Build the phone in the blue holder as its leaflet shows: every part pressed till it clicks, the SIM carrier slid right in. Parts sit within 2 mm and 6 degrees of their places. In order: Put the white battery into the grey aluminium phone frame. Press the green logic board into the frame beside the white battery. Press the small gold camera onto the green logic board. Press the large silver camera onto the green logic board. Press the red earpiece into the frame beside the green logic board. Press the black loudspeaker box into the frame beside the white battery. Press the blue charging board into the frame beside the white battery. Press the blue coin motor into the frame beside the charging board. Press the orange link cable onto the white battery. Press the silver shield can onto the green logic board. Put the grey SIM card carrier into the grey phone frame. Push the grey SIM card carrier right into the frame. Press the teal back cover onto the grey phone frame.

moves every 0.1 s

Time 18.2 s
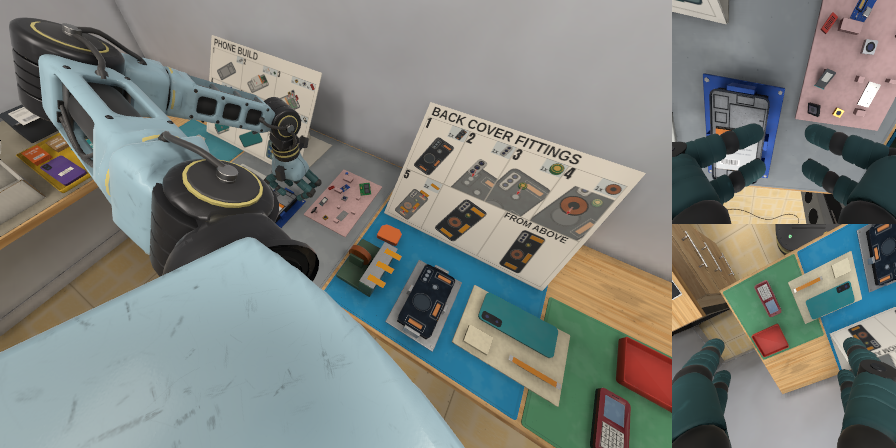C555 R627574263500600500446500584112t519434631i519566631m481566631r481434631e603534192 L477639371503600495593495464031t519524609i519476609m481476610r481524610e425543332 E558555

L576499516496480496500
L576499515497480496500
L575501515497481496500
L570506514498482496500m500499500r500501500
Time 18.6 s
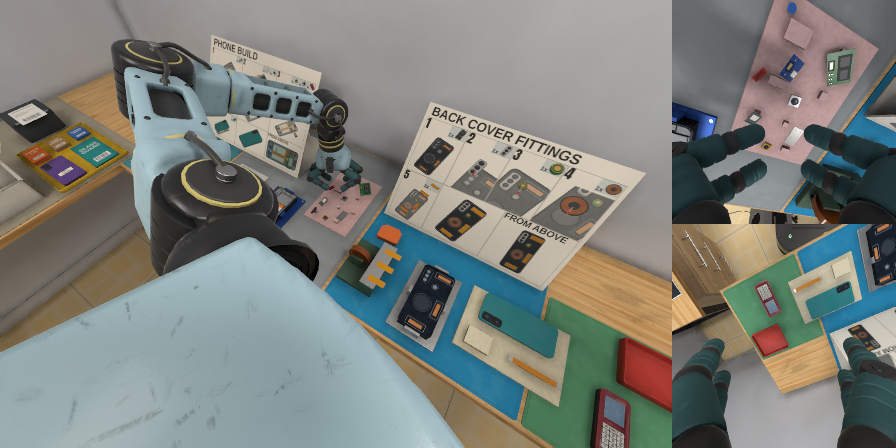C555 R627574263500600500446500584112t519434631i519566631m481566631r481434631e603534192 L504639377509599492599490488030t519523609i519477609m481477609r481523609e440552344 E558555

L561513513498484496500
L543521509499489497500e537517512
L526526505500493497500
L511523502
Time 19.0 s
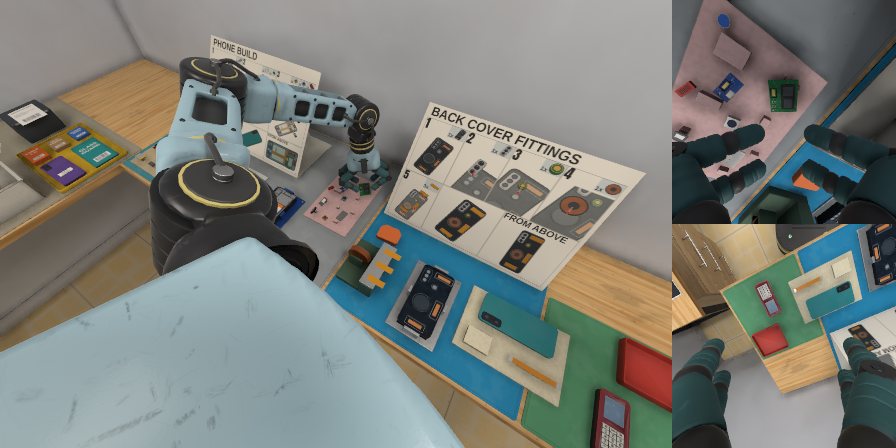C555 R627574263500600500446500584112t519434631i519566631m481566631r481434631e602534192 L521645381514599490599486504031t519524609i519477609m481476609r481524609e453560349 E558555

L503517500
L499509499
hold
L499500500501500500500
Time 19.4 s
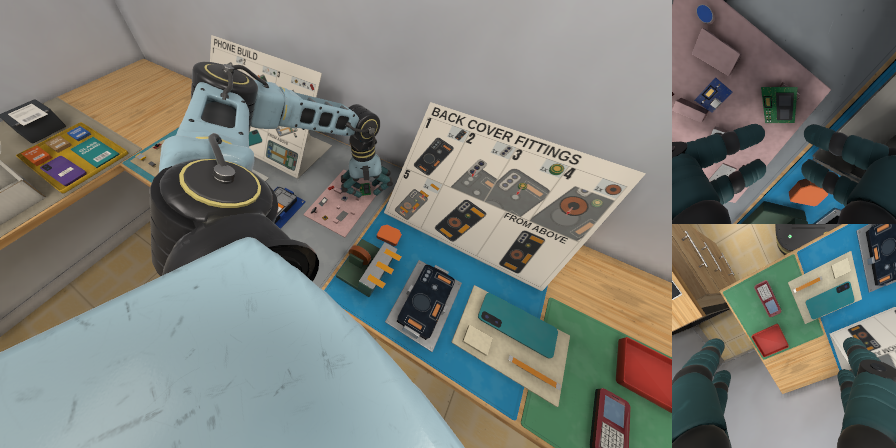C555 R627574263500600500446500584112t519434631i519566631m481566631r481434631e603534192 L522650381515598491599485505031t519524609i519477609m481476609r481524609e456561350 E558555

hold
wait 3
L499499498
hold
hold
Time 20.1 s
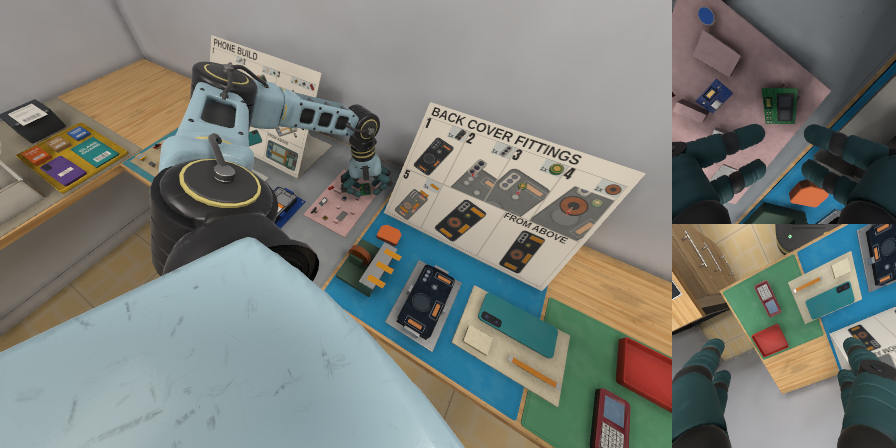C555 R627574263500600500446500584112t519434631i519566631m481566631r481434631e603534192 L522650381515598492599485505031t519524609i519477609m481476609r481524609e455561350 E558555

hold
L499506498499500501500
L499513498498500502500
L499515498
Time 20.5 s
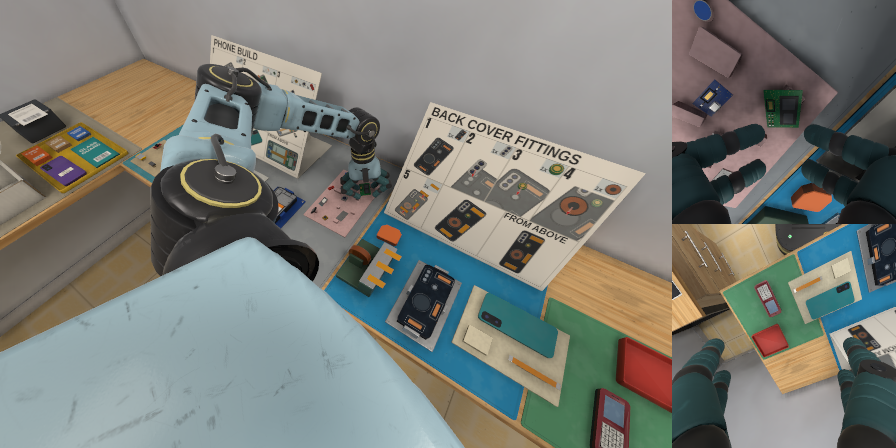C555 R627574263500600500446500584112t519434631i519566631m481566631r481434631e603534192 L522652381514599490599486505031t519524609i519477609m481476609r481524609e457562350 E558555

L500511498
L499507499
L499504499t500495500i500505500m500505500r500495500
hold
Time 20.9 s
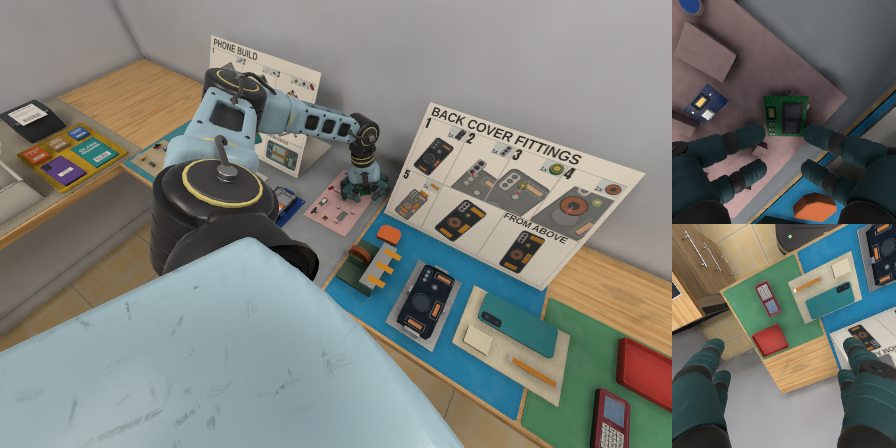C555 R627574263500600500446500584112t519434631i519566631m481566631r481434631e603534192 L522656381513599490599487505027t519521609i519479609m481478609r481522609e458564350 E558555

L500500498t500495500m500505500r500495500
Lt500496500i500504500m500505500r500495500
Lt500499499i500502499m500502499r500498499
Lt500497499i500505498m500504498r500496498
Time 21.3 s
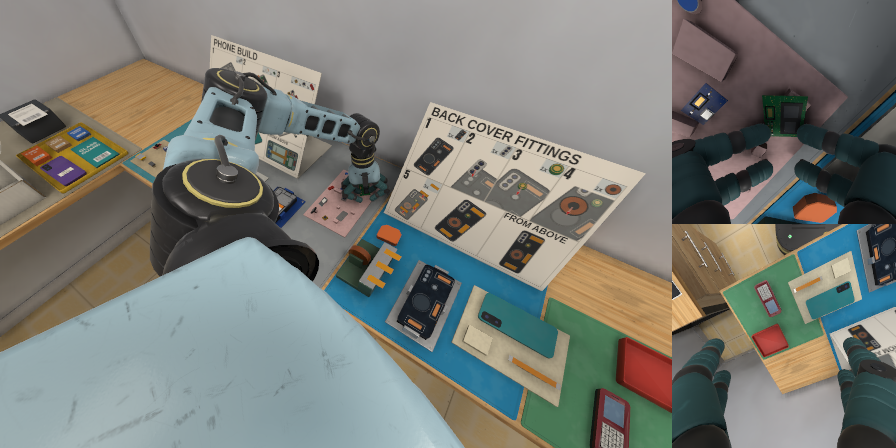C555 R627574263500600500446500584112t519434631i519566631m481566631r481434631e603534192 L522656381513599490599487505021t519518609i519481609m481483609r481517609e458564350 E558555

hold
hold
Lt500497498r500498499
L500495499
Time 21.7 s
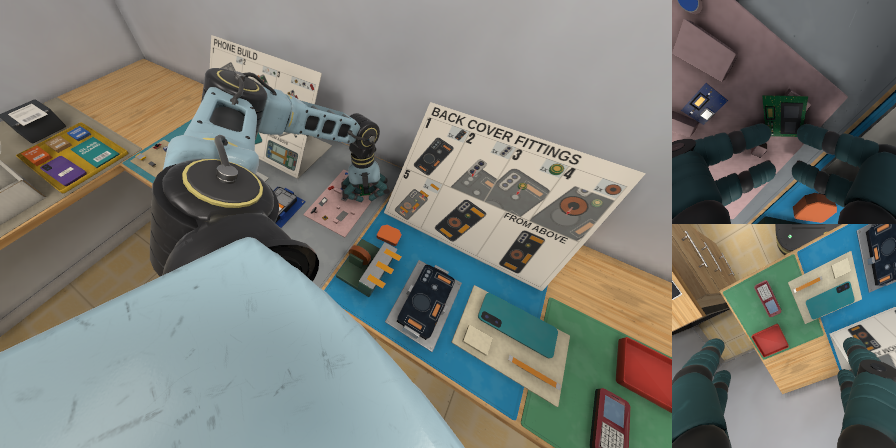C555 R627574263500600500446500584112t519434631i519566631m481566631r481434631e603534192 L522656381513599490599487505020t519518609i519482609m481485607r481515607e458564350 E558555

L500491499
L499482499
L496474498499499500500
L487464496498494500500
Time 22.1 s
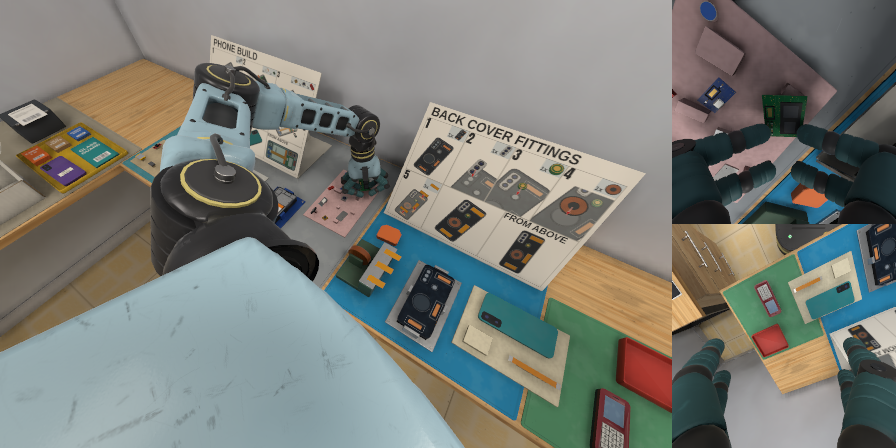C555 R627574263500600500446500584112t519434631i519566631m481566631r481434631e602534192 L521649381513599489599487506020t519518609i519481609m481485607r481514607e456562350 E558555

L476459494497488501500
L460467491496480502500
L446479489494473503500
L437491488492469503500
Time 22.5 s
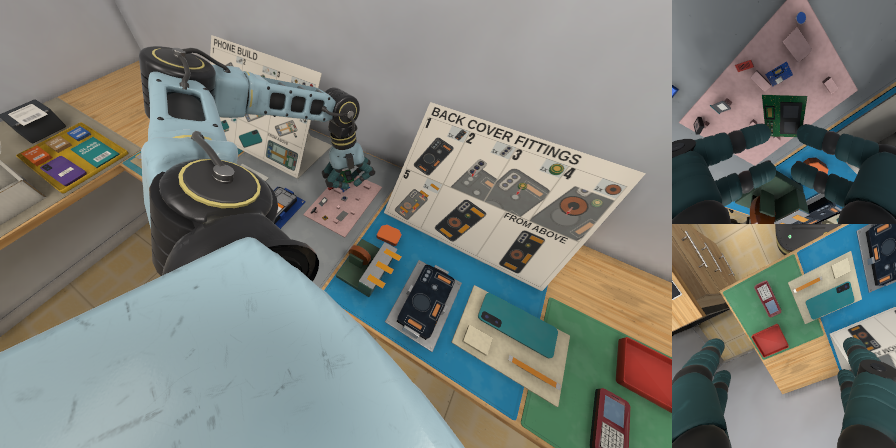C555 R627574263500600500446500584112t519434631i519566631m481566631r481434631e603534192 L507639378514598488594490531020t519518609i519481609m481485607r481514607e443554346 E558555

L434497487491467502500
L433499487491467501500e460482473
L433500487491467500500e464482471
L438503487492470499500e470486473
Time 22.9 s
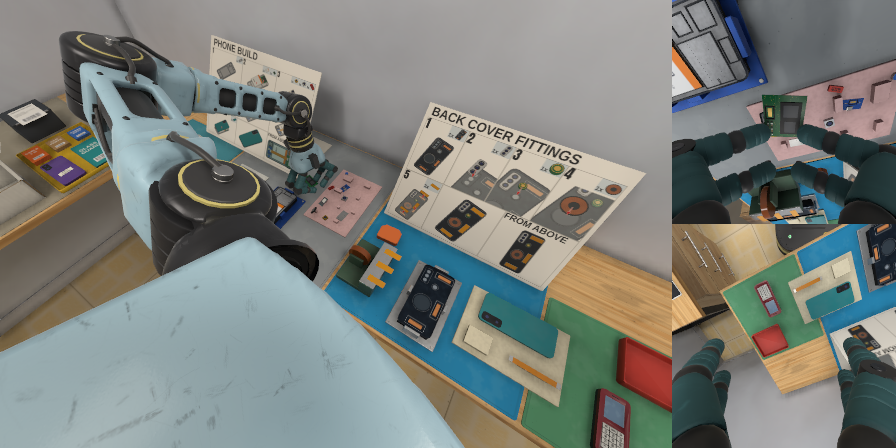C555 R627574263500600500446500584112t519434631i519566631m481566631r481434631e603534192 L484639374520597485574496567020t519518609i519481609m481485607r481514607e428547336 E558555

L444508488493473499500
L459515491495480500500
L473521494496487500500
L486520497498493500500
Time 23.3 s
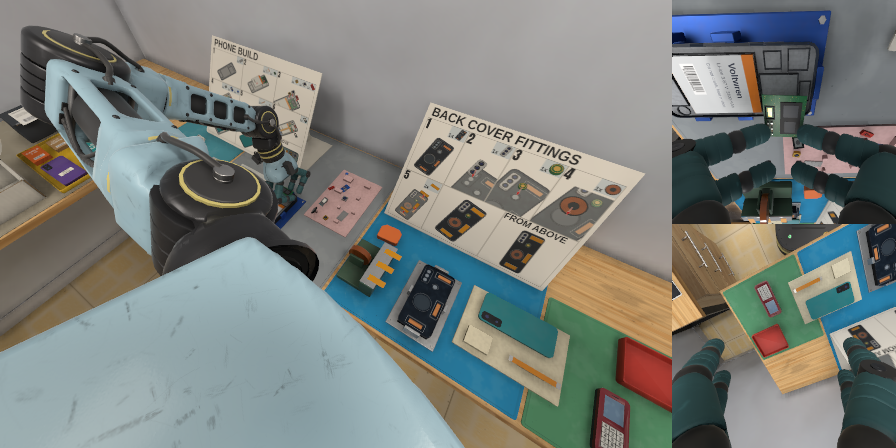C555 R627574263500600500446500584112t519434631i519566631m481566631r481434631e603534192 L470645371524596484557500582020t519518609i519481609m481485607r481514607e423544330 E558555

L494515498
L498508499
hold
hold
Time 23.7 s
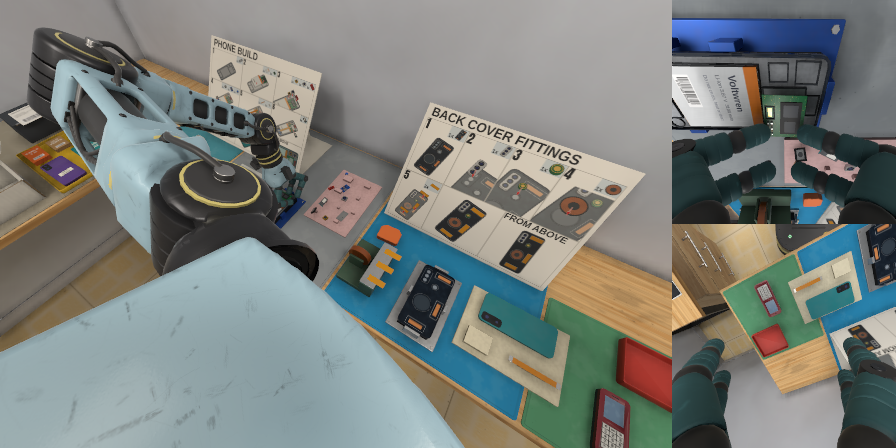C555 R627574263500600500446500584112t519434631i519566631m481566631r481434631e603534192 L469648371525596484555500583020t519518609i519481609m481485607r481514607e424545331 E558555

hold
Lt500497499i500506496
hold
L500502499
L500505498500499500500
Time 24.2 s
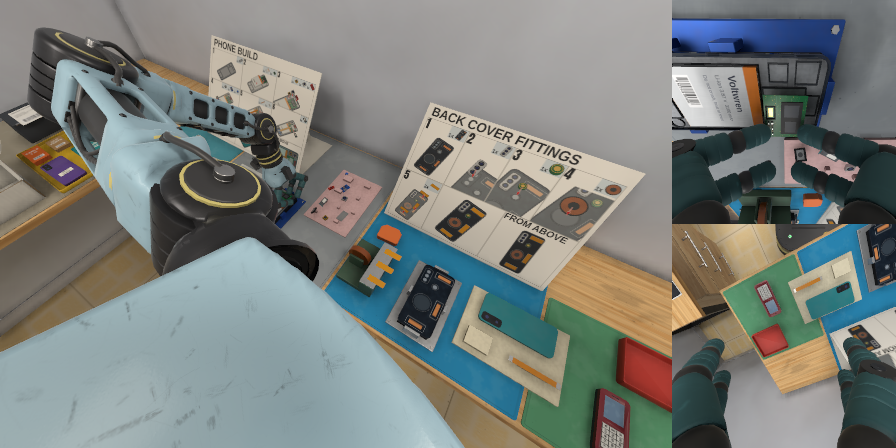C555 R627574263500600500446500584112t519434631i519566631m481566631r481434631e603534192 L469648371525596484555500583020t519518609i519482609m481485607r481514607e424545331 E558555

L500506498
L500505499
L500503499
Lt500498499i500504498
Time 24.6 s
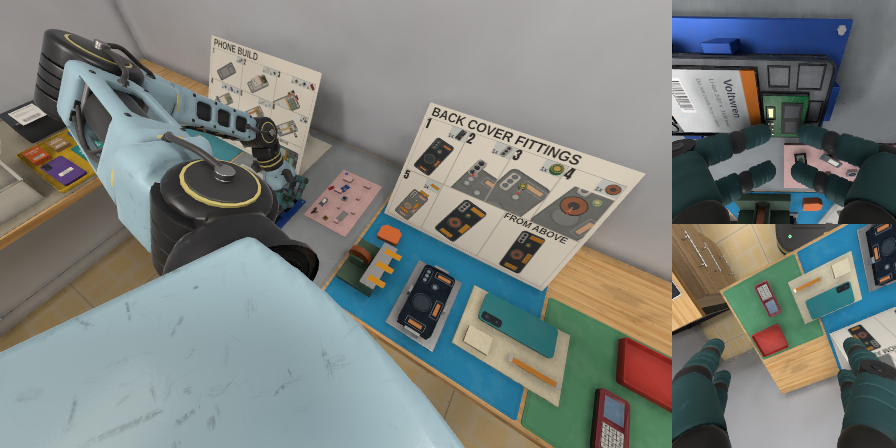C555 R627574263500600500446500584112t519434631i519566631m481566631r481434631e603534192 L469650371525596484554500584020t519518609i519482609m481485607r481514607e425545332 E558555

Lt500499500i500501499
L500500499t500501500i500499500m500499500r500501500
Lt500504500i500497500m500497500r500503500
Li500496500m500496500r500504500
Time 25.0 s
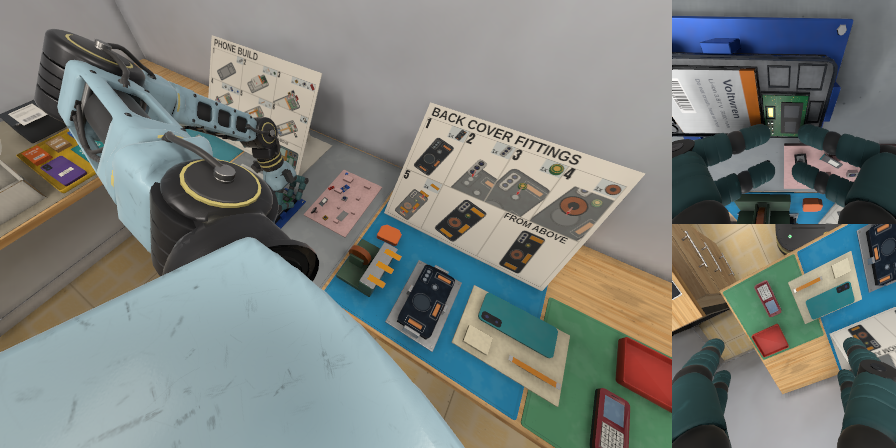C555 R627574263500600500446500584112t519434631i519566631m481566631r481434631e603534192 L469650371525596484554500584022t519519609i519481608m481484607r481515607e425546332 E558555

hold
hold
Li500497501
hold
L500496498i500497502
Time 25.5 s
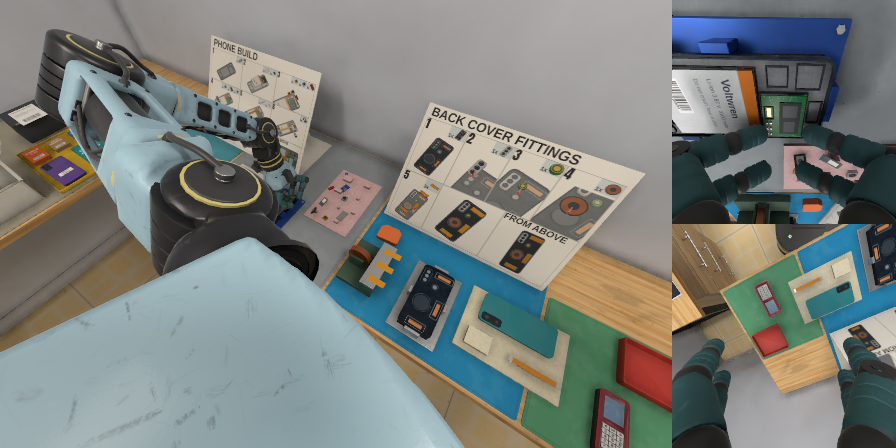C555 R627574263500600500446500584112t519434631i519566631m481566631r481434631e603534192 L469650371525596484555500584026t519522609i519480608m481481607r481518607e425546332 E558555

L499494498i500496502
L497494500501500501500
L495496501502501503500t500495500i500504500m500503502r500497502
L494499502503501504500
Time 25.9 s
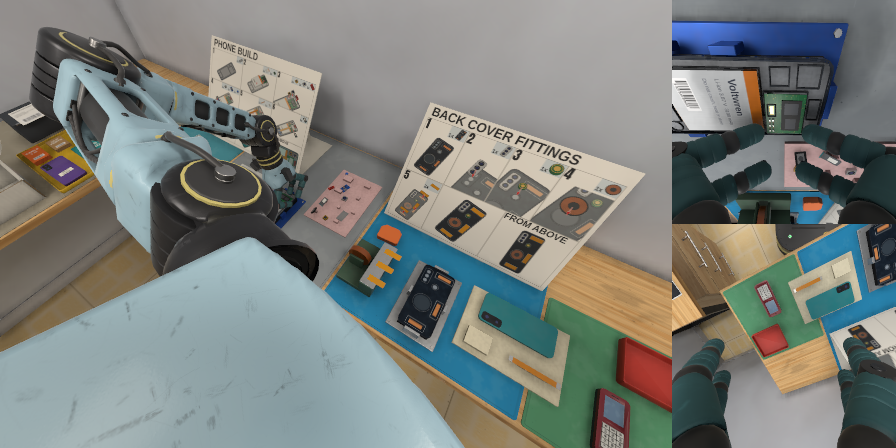C555 R627574263500600500446500584112t519434631i519566631m481566631r481434631e603534192 L469649371524596484555500584030t519522609i519476609m481481607r481518607e424545332 E558555

L493500502503501504500t500495500i500505500m500503502
L494500502t500496500i500505500
L496500500501500502500t500499499i500502499m500502499r500499499
Lt500497498i500504497m500504497r500496498
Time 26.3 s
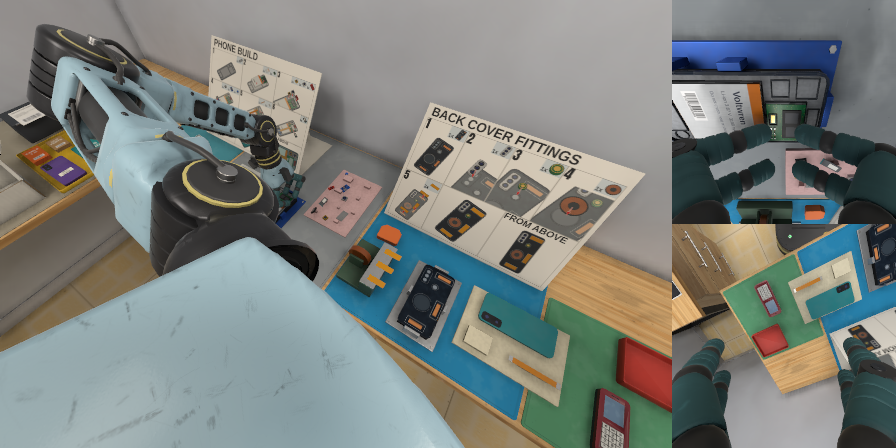C555 R627574263500600500446500584112t519434631i519566631m481566631r481434631e603534192 L467649372519597487555500583017t519516609i519483609m481485609r481515609e424544332 E558555

L499500499t500499500i500502500m500501500r500500501
hold
Lr500502501
Lm500499501
hold
L500500499501501500500
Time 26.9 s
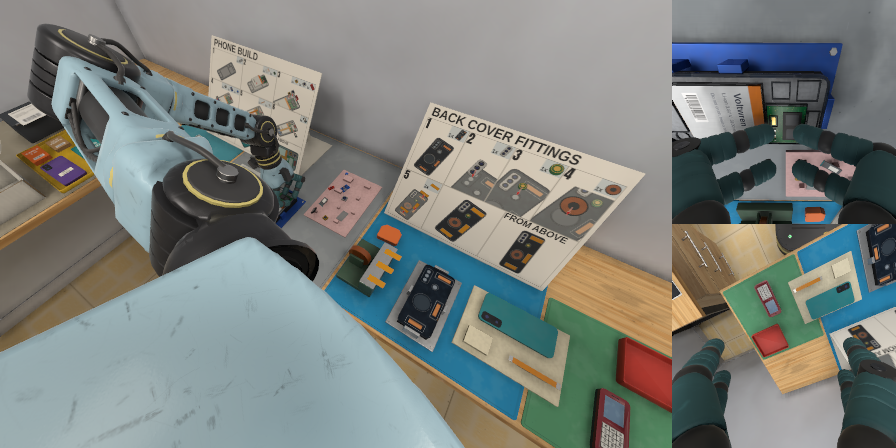C555 R627574263500600500446500584112t519434631i519566631m481566631r481434631e603534192 L466649372519597487555500583014t519515609i519485609m481485609r481515609e424544332 E558555

L499501499501502500500
L499502499500502500500
L499502499
L500501499
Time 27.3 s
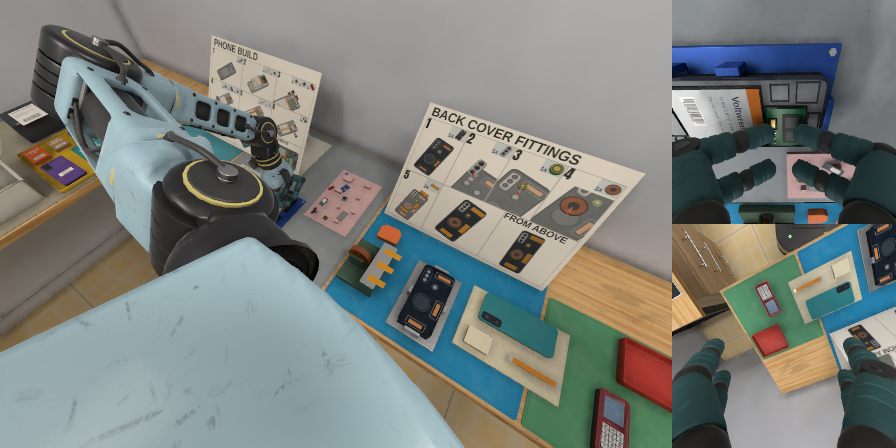C555 R627574263500600500446500584112t519434631i519566631m481566631r481434631e603534192 L466650373519597487557500582014t519514609i519485609m481485609r481515609e425544332 E558555

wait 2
L500500499500499500500t500501501
hold
L500501499500498500500
L500502499
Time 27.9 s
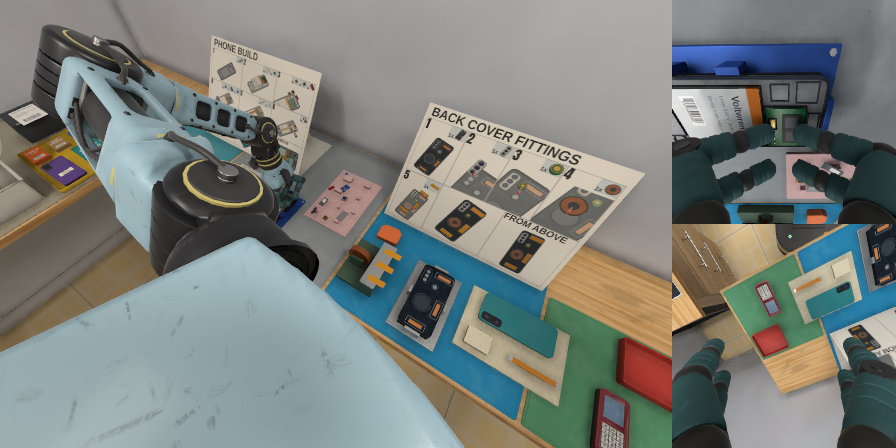C555 R627574263500600500446500584112t519434631i519566631m481566631r481434631e603534192 L466650373519597487556500583013t519514609i519485609m481485609r481515609e425544332 E558555

L500505498
L500506498t500502501
L500508498t500502502i500500501
L500509498
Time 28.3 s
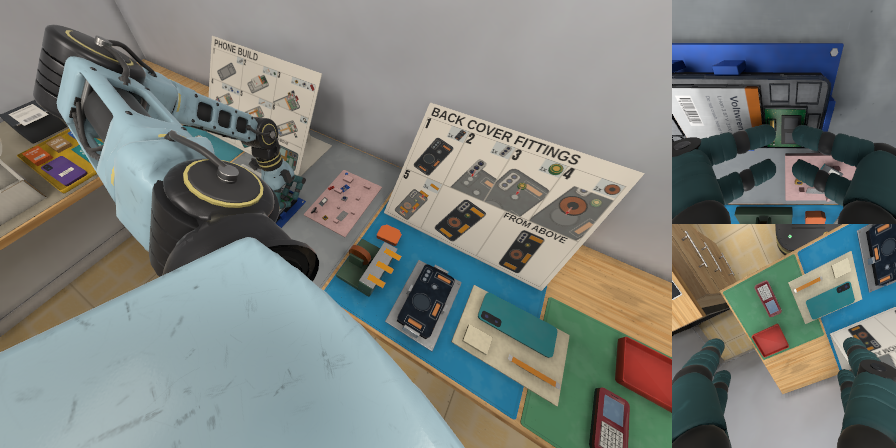C555 R627574263500600500446500584112t519434631i519566631m481566631r481434631e603534193 L466651373518598488555500583012t519514607i519486608m481485609r481515609e425545333 E558555

L500510498
L500510498t500503504
L500511497i500498503
Lt500503505
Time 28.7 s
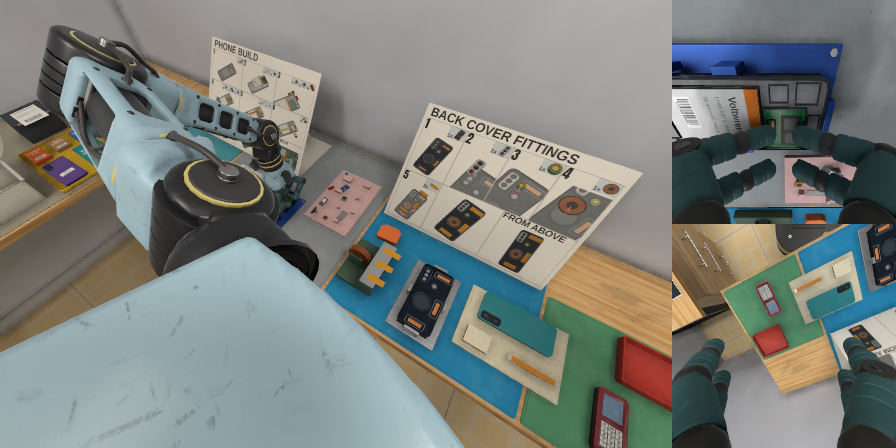C555 R627574264500600500446500584112t519434631i519566631m481566631r481434631e603534193 L466651374518598489555499583012t518514606i519486607m481485609r481515609e425545334 E558555

L500510497i500498504
L499505498t500503506
L499500498t500504506i500497505
L499496498t501504507
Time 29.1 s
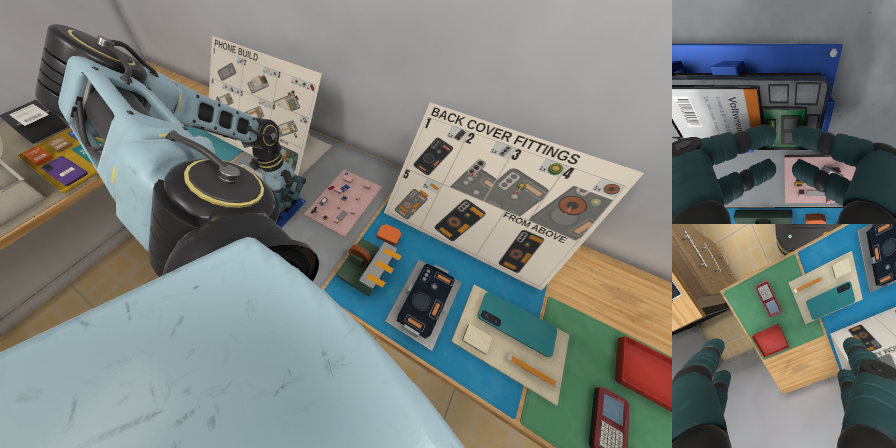C555 R627574264500600500446500584112t519434631i519566631m481566631r481434631e603534193 L466651373517598489555500583012t517514608i519486608m481485609r481515609e425545334 E558555

L498492498i500497504
Lt501504504i500497503
L499495499i500499500
Lt500499497i500501498
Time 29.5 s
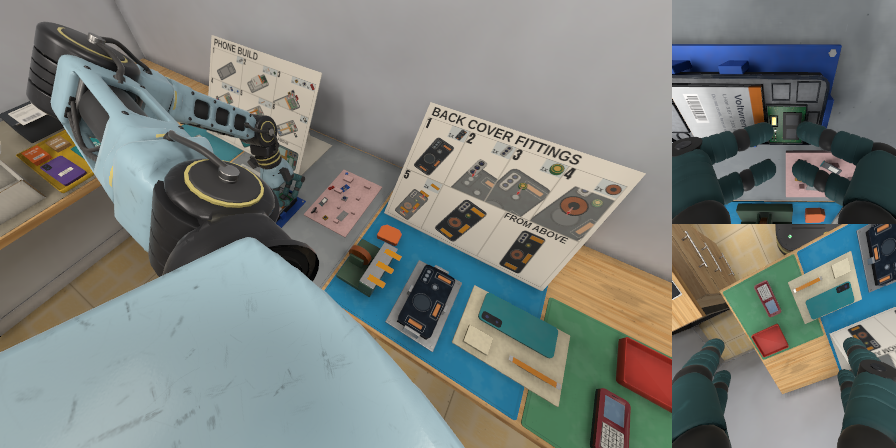C555 R627574263500600500446500584112t519434631i519566631m481566631r481434631e603534192 L466649372518597487555500583019t519518613i519483612m481485609r481515609e425544332 E558555

Lt500497496
Li500501498
L500498498
L501492498
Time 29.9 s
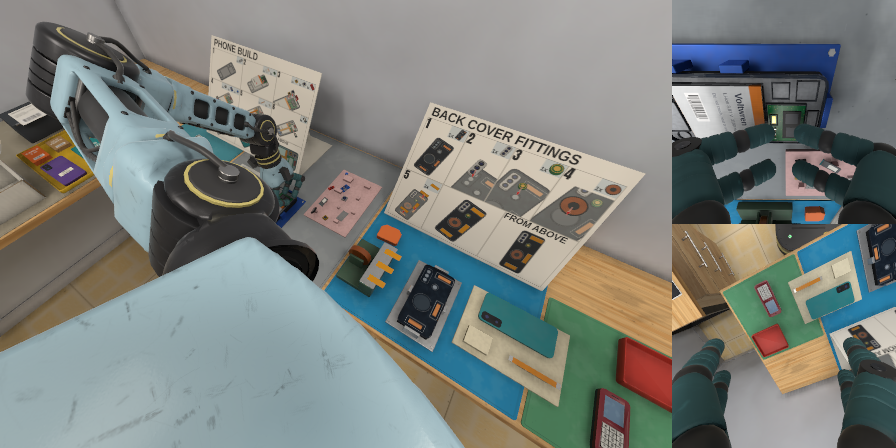C555 R627574263500600500446500584112t519434631i519566631m481566631r481434631e603534192 L466649372519597487555500583015t519515610i519485610m481485609r481515609e424544332 E558555

L503485497500501500500t500499499i500501499m500501500
L514481492500503499500t500497498i500504498m500503498r500497498e495497494
L528481486499506498500t500499500i500501500m500501500r500499500e498500498
L545487478498509497500t500498499i500503498m500503498r500496498e505505506
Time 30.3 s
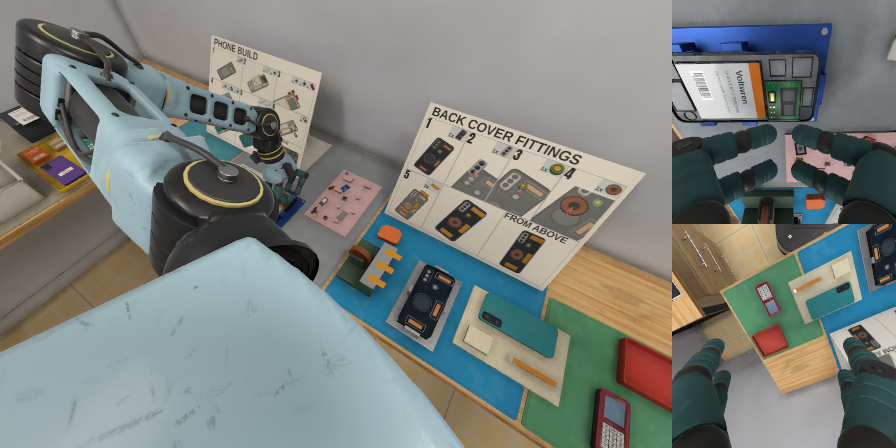C555 R627574263500600500446500584112t519434631i519566631m481566631r481434631e603534192 L469644371519597487557500582011t519514608i519486608m481487608r481514608e423542330 E558555

L556494474497511497500t500500501i500499501m500499501r500500501e511509513
L558502472497512497500
L553508475498511497500i500499501
L537516481498508498500
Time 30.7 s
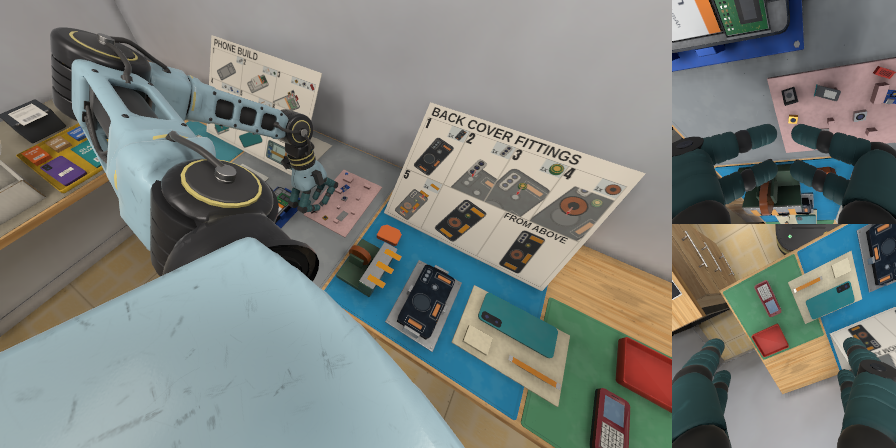C555 R627574263500600500446500584112t519434631i519566631m481566631r481434631e603534192 L488642363520596481568500574011t519513609i519487609m481487609r481513608e428546335 E558555

L521522488
L508521494
L502515498
L500508499
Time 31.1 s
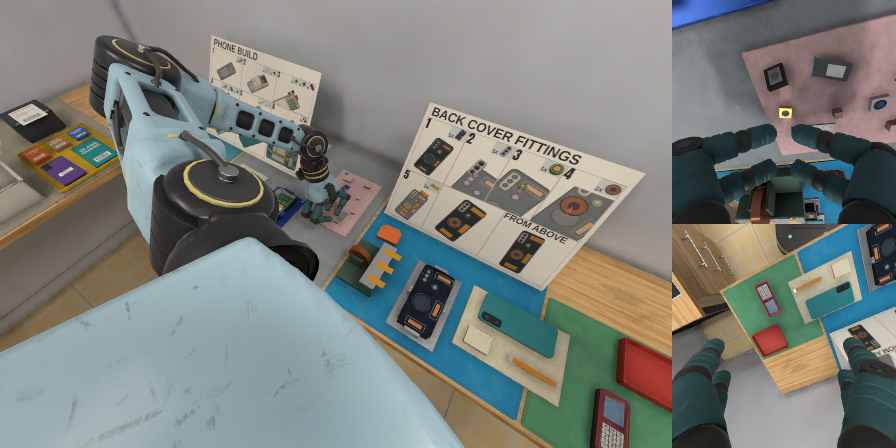C555 R627574263500600500446500584112t519434631i519566631m481566631r481434631e603534192 L496650359520596479571501570011t519514609i519486609m481486609r481514609e433550340 E558555

hold
hold
hold
L500503499
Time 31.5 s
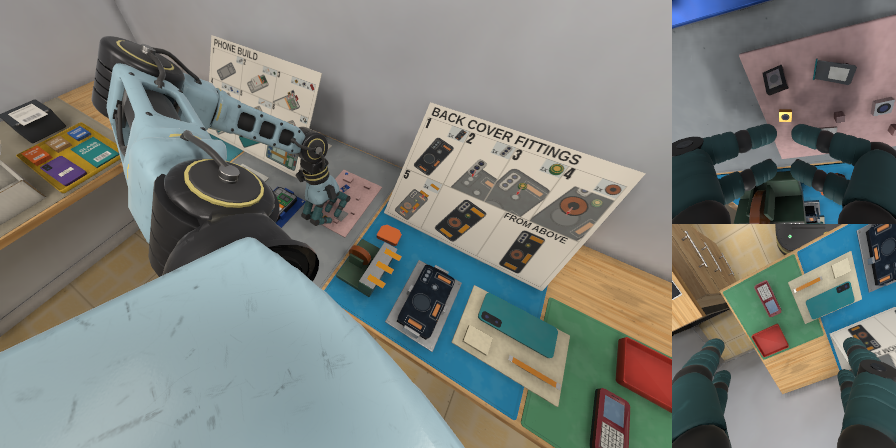C555 R627574263500600500446500584112t519434631i519566631m481566631r481434631e603534192 L496651359520596479571501570011t519514609i519486609m481486609r481514609e433550340 E558555

L500508499501501499500
L500510499
L500509499
L500506499500500500500
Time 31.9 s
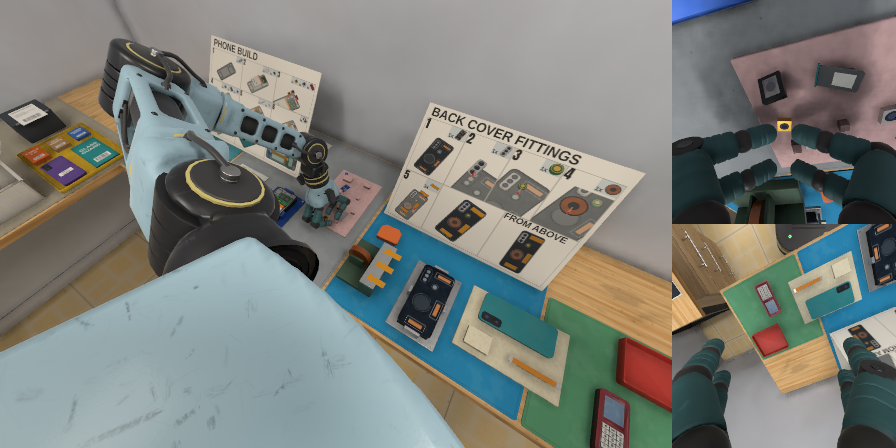C555 R627574263500600500446500584112t519434631i519566631m481566631r481434631e603534192 L496654359521596479572500569011t519514609i519486609m481486609r481514609e435551341 E558555

L500504499t500495500i500505500m500505500r500495500
hold
Lt500495500i500505500m500505500
Lt500499500i500501500m500505500r500495500
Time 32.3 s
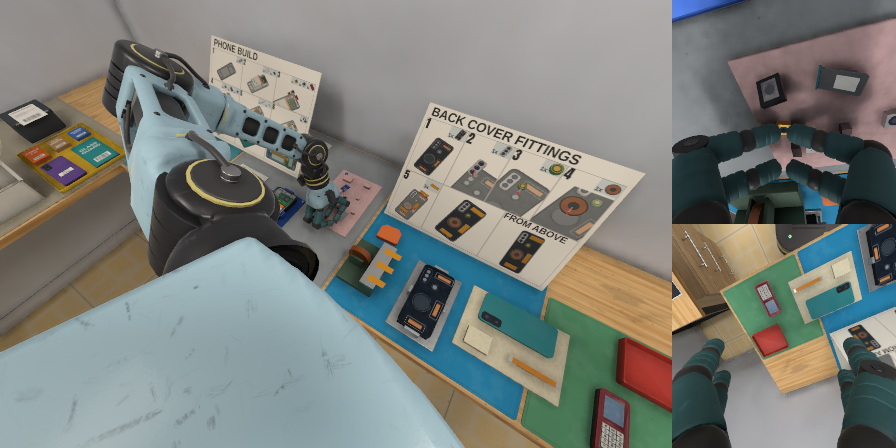C555 R627574263500600500446500584112t519434631i519566631m481566631r481434631e603534192 L496655359520596479572500570003t519509610i519490609m481491609r481509609e435552341 E558555

Li500499500m500505500r500495501
Lt500499499i500501499m500503499r500497500
Lt500497498i500503498m500502498r500499498
Lt500496498i500505498m500503497r500498497
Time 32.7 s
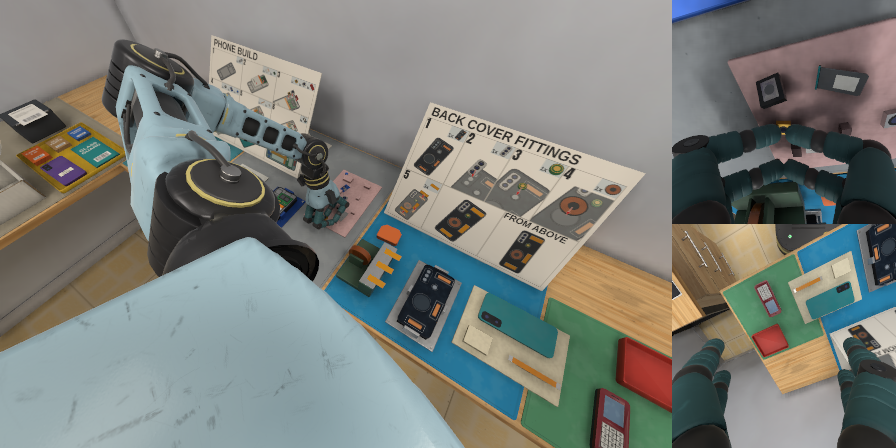C555 R627574263500600500446500584112t519434631i519566631m481566631r481434631e603534192 L496655359520596479572500570002t519509609i519490609m481493609r481507609e435552341 E558555

Li500505498
Lt500497499m500502498
hold
L500497499t500497498i500505497m500502498
L500493499
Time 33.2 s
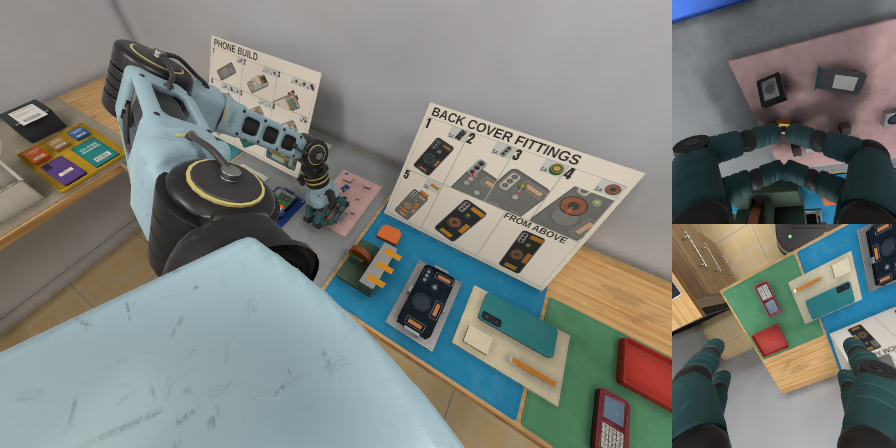C555 R627574263500600500446500584112t519434631i519566631m481566631r481434631e603534192 L496655359520596479572500570002t519509609i519490609m481494608r481507608e435551341 E558555

L499485499
L498476499t500498499i500503498m500501500r500499500
L492465502500499500500
L484459506500497500500
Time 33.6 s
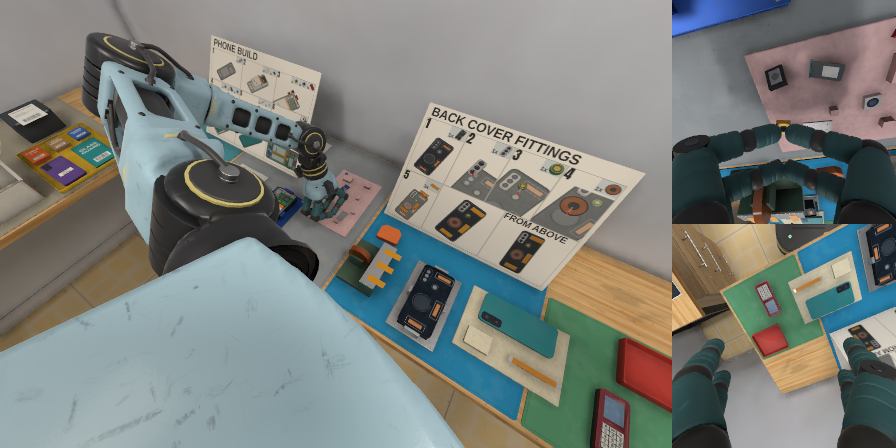C555 R627574263500600500446500584112t519434631i519566631m481566631r481434631e603534192 L495648359520596479572500570002t519509609i519490609m481493609r481507609e432548339 E558555

L467467514500494500500m500501499r500499499
L452480521500492500500e479487479
L441491527499490500500t500497498i500505497m500502498r500498498e481491480
L438497528499490500500m500503498e485497484
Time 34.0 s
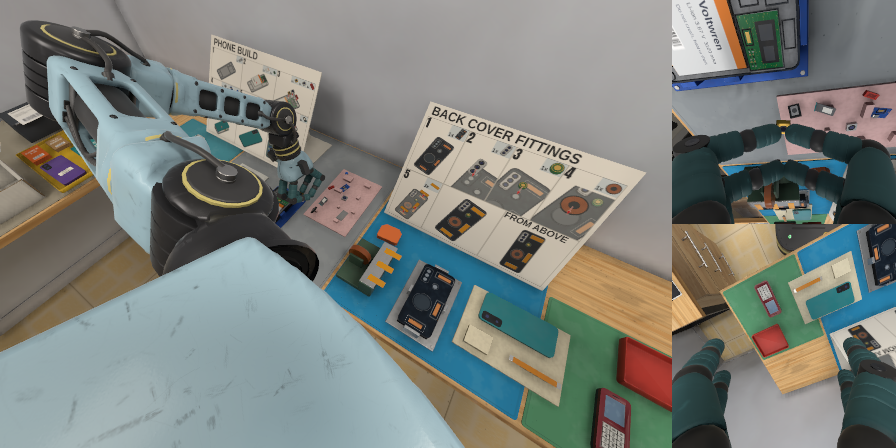C555 R627573263500600500446500584112t519434631i519566631m481566631r481434631e603534192 L478638368523596481564500577002t519508609i519490609m481494608r481507608e424543331 E558555

L442502526500491500500i500504498m500501499r500499499
L449507522501492500500
L463515516501494501500
L477520509500496501500
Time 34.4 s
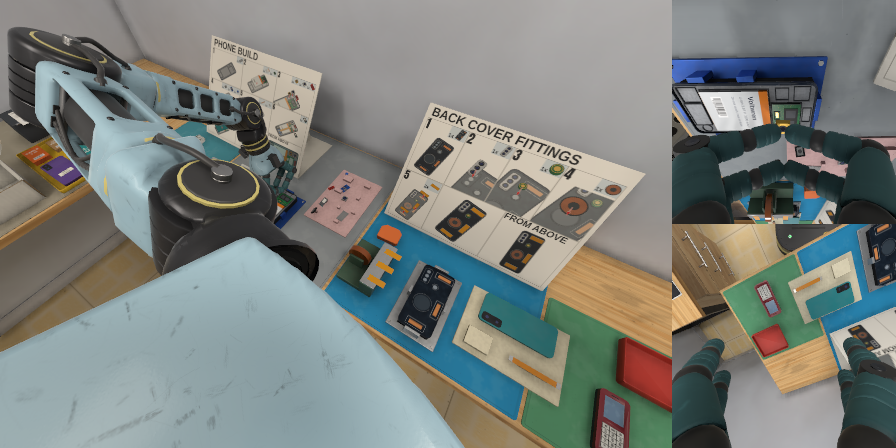C555 R627574263500600500446500584112t519434631i519566631m481566631r481434631e603534192 L462641375525595483557500582002t519508609i519490610m481493608r481507608e421543328 E558555

L489519504
L496514501
hold
hold
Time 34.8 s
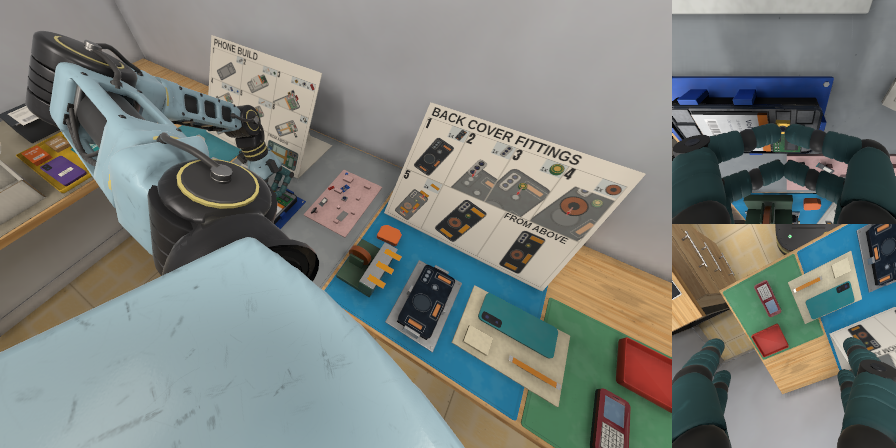C555 R627574263500600500446500584112t519434631i519566631m481566631r481434631e603534192 L460647376524596483556500583002t519508609i519490610m481493608r481507608e423545331 E558555

hold
hold
hold
L501504499503499503500
L501509499504499506500
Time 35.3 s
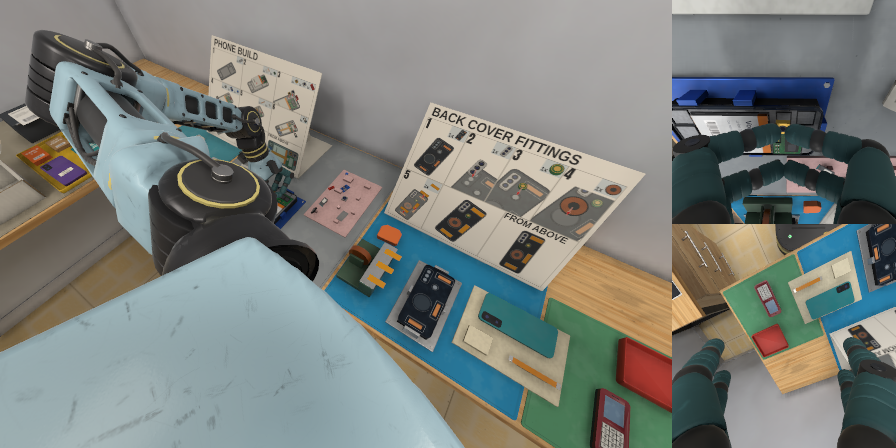C555 R627574263500600500446500584112t519434631i519566631m481566631r481434631e603534192 L460648376522596485555500583002t519508609i519490610m481493608r481507608e423545331 E558555

L501509498504499506500t500498499
L501507498
L501506499
L500507498
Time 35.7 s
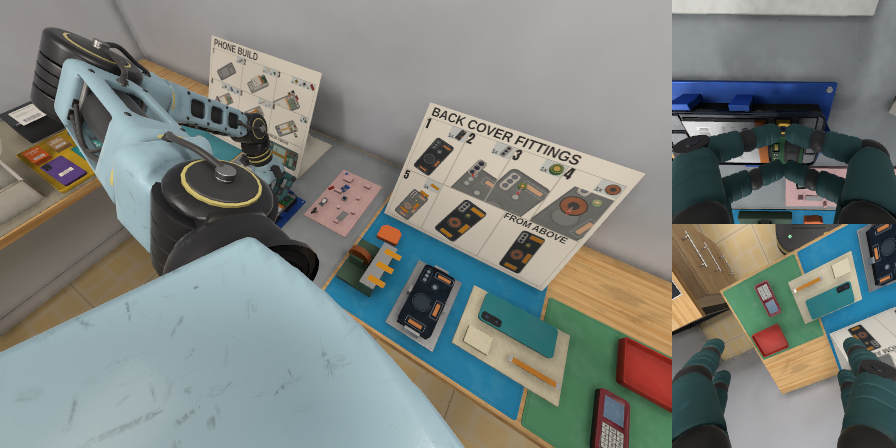C555 R627574263500600500446500584112t519434631i519566631m481566631r481434631e603534192 L460651376518598488555500584002t519508609i519490609m481493608r481507608e424545332 E558555

L500508498
L501509498
L501510498i500505498m500502499r500498499
L501511498
